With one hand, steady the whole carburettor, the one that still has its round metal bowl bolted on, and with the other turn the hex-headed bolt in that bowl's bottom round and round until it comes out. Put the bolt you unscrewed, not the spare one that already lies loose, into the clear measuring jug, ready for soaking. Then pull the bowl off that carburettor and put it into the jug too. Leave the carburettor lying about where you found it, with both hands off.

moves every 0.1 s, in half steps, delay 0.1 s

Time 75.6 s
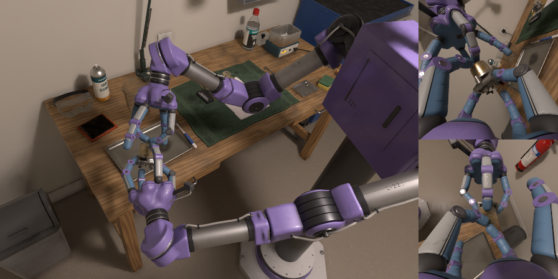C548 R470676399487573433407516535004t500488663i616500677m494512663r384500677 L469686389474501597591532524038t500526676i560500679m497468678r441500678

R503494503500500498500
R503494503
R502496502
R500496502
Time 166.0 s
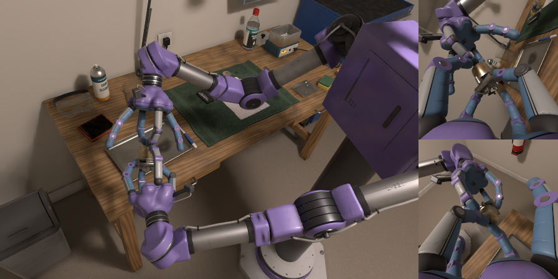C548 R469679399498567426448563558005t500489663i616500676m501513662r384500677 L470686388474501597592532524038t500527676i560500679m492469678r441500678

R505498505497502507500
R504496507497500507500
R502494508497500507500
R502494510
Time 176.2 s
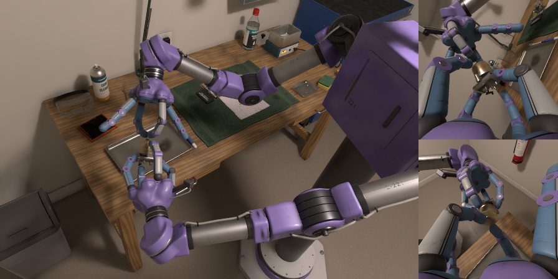C548 R469675403497564423437558551016t500482663i643500660m500518662r354500658 L469684391474500597592532524038t500527676i560500679m496469679r441500678

R499502494
hold
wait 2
Rt500505500i503500497m500496501
hold
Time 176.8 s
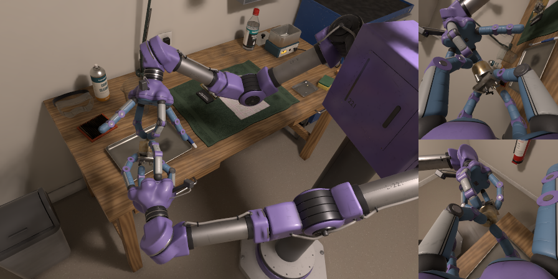C548 R468676402497564423437558552016t500482663i643500660m500518662r354500658 L469684391474500597592532524038t500527676i560500679m496469679r441500678

Rt500505500m500495500
Rt500505500m500494500
Rt500505500m500494500
Rt500500499m500497499
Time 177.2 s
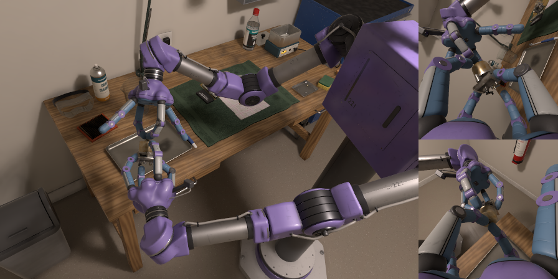C548 R469676402497564423437558552004t500489663i642500661m500512663r354500658 L469684391474500597592532524038t500527676i560500679m496469679r441500678

Rt500503497i503500497m500495495r502500501
Rt500506494i499500501m500491491r506500505
Rt500509493i495500504m500487489r508500506
Ri493500505r508500506
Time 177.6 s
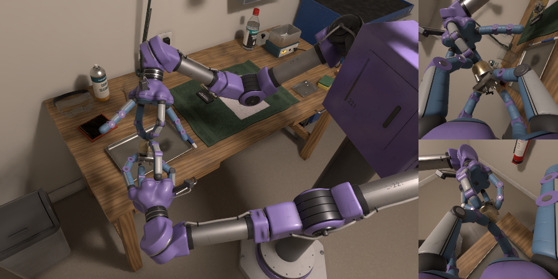C548 R469676402497564423437558552004t500489663i641500662m500512664r357500660 L469684391474500597592532524038t500527676i560500679m496469679r441500678

Ri492500506r508500506
Ri492500506r508500505
Ri492500505r508500505
Ri496500503r508500505
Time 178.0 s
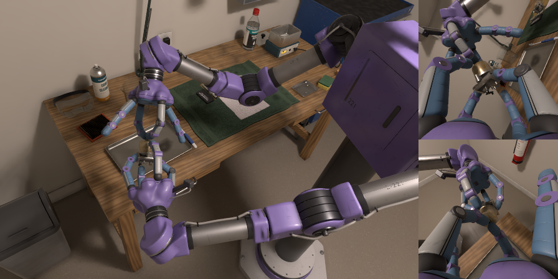C548 R469676402497564423437558551004t500489663i632500669m500512664r367500667 L469684391474500597592532524038t500527676i560500679m496469679r441500678

Ri498500501r508500505
Ri498500501r508500504
Ri500500499r508500504
Rr507500504
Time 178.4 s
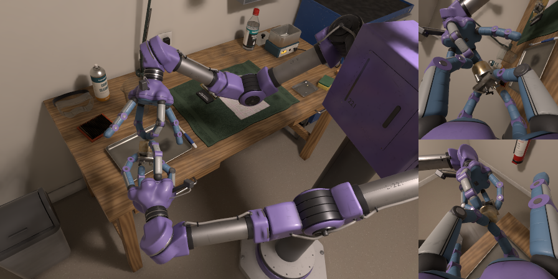C548 R469676402497564423437558551004t500489663i625500674m500512664r377500673 L469684391474500597592532524038t500527676i560500679m496469679r441500678

hold
hold
R500500500501494504500
R500500500501486514500
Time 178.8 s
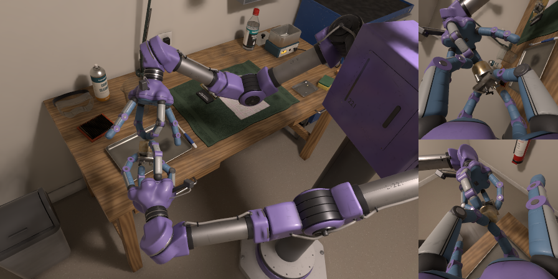C548 R469676402497564423437558551004t500489663i622500675m500512664r383500677 L469684391474500597592532524038t500527676i560500679m496469679r441500678

R500500500501482522500
R500502500501482524500
R500502500501480524500
R500500500501480522500
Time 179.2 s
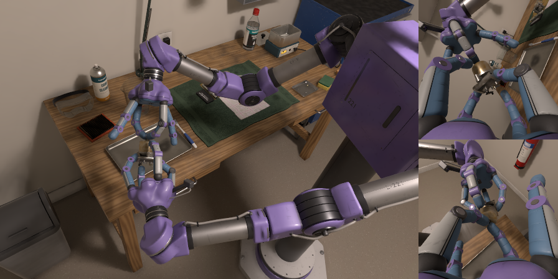C548 R468676402497564424424548544003t500489663i623500675m498512664r384500677 L469684391474500597592532524038t500527676i560500679m496469679r441500678

R500500500501480522500
R500500500501480524500
R500500500501480524500m504487490r501500500
R500500500499480525500
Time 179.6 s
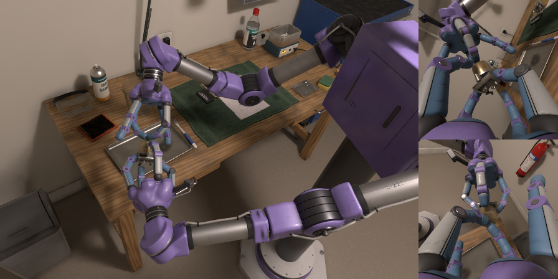C548 R468676402497565424411533532004t500489663i623500675m497512664r384500677 L469684391474500597591532524038t500527676i560500679m497469679r441500678

R500500500499480525500
R500502500501480524500
R500500500501480522500
R500500500501480522500
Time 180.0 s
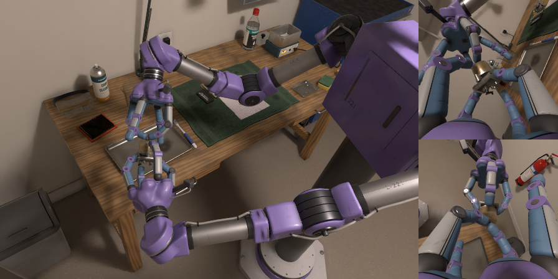C548 R469676402497565424403516518004t500489664i623500675m497512664r385500677 L469684391474500597591532525038t500527676i560500679m497469679r441500678

R500500500501480524500
R500500500501480524500m505487490
R500500500501480524500
R500500500499480525500
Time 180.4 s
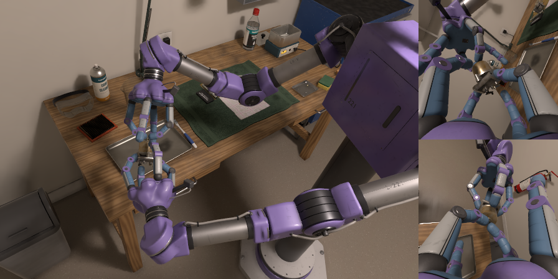C548 R469676402497565424400499503004t500489664i623500675m497512664r385500677 L469684391474500597591532525038t500527676i560500679m496469679r441500678

R500500500500484518500
R500500500
R500500498500498502500
hold
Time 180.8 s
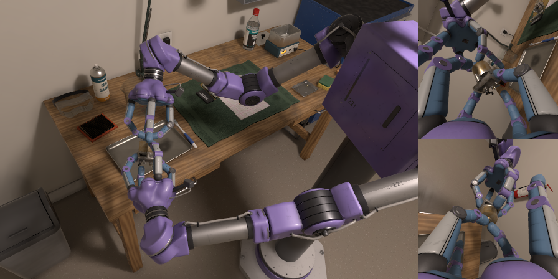C548 R469676402497565424401486492004t500489664i623500675m499512664r385500677 L469684391474500597592532524038t500527676i560500679m496469679r441500678

hold
R500500500500498502500
R500500500500484518500
R500500500500468537500
R500500500502460547500
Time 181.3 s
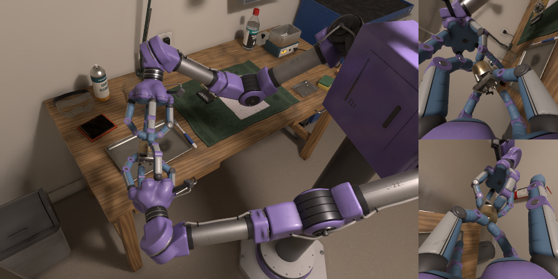C548 R469676402497565424403481487003t500489664i623500675m499512664r385500677 L469684391474500597592532524038t500527676i560500679m496469679r441500678

R500500500503460549500
R500500500501460549500
R500500500500460547500
R500500500500460547500
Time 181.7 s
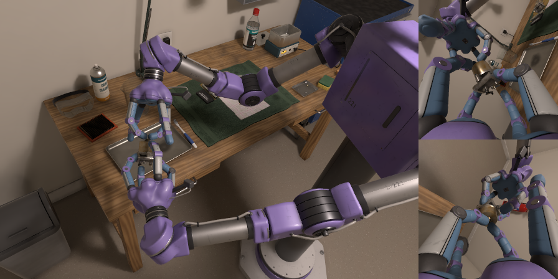C548 R469676402497565424423450461004t500488664i623500675m499512664r385500677 L469684391474500597591532525038t500527676i560500679m497469679r441500678

R500500500503460549500t499510492m505487490
R500500500502462545500
R500500500500476529500
hold
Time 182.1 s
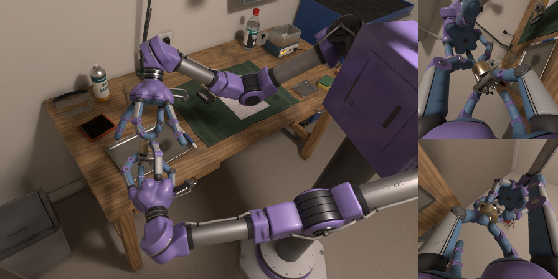C548 R469676402497565424459430442004t500489664i623500675m500512664r385500677 L469684391474500597591532525038t500527676i560500679m497469679r441500678

hold
hold
R500500500500500500500
hold
R500498502
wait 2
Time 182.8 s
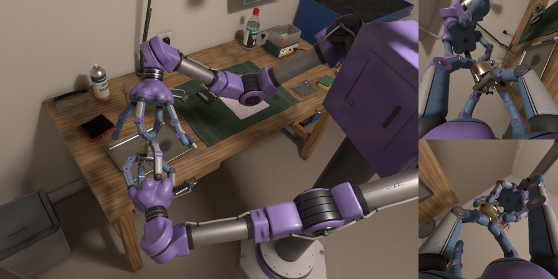C548 R469676403497564423464428441004t500489664i623500675m500512664r385500677 L469684391474500597592532524038t500527676i560500679m497469679r441500678

R500498502
hold
R500500500 L500500500
hold
hold
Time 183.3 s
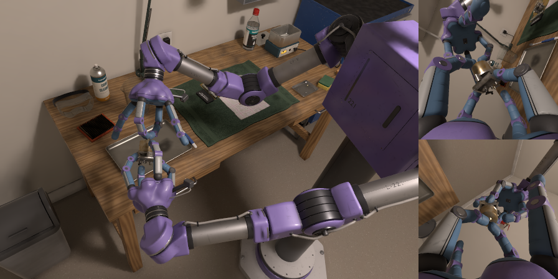C548 R469676403497564423464428441004t500489664i623500675m501512664r385500677 L469684391474500597592532524038t500527676i560500679m497469679r441500678

hold
hold
Rt499509492m502488491
hold
hold
hold
Rt500509493m499487490
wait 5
R500500498
hold
hold
R500500500
hold
hold
Rt500506495i504500497m500491493
Rt500501499i501500499m500498499
Rt500498500i501500500m500502500
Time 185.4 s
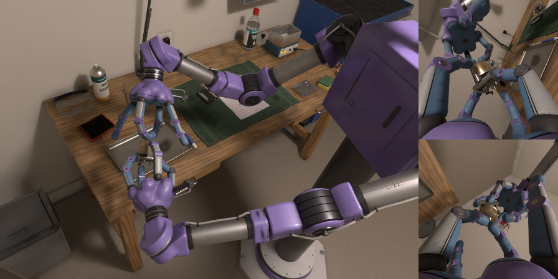C548 R469676402497564423464428441004t500489664i621500676m500512664r385500677 L469684391474500597592532524038t500527676i560500679m497469679r441500678

Rt500497500m500503500
Rt500497500
Ri512500492r486500493
Rt500500499i516500489m500500499r483500491
